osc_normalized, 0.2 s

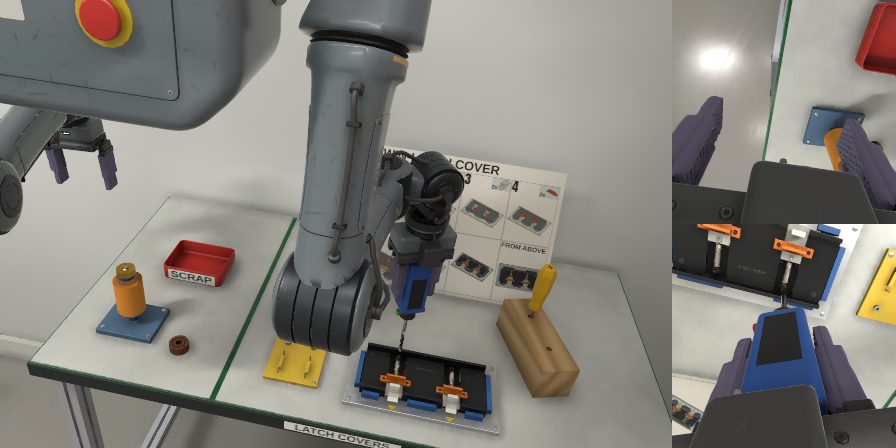R 245 -346 1002, 1 0 -100, -43 90 0, 46. L 360 308 1029, 0 -6 -100, -1 -100 6, 94. Base. Camera -504 -308 1614, 82 11 -56, 19 -98 8

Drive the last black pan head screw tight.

[0.000, 0.000, 0.000, 0.000, 0.000, 0.000, 0.23, 0.000, 0.000, 0.000, 0.000, 0.000, 0.000, -1.00, 0.000, 0.000, 0.000]
